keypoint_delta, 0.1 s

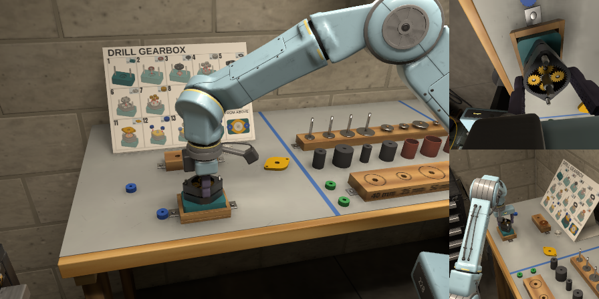R -34 429 574, 1 100 0, -22 0 98, 59. Base. Camera 506, 1 50 87, 100 -1 0

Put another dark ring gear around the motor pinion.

R500504500498501510502500490 B500500500
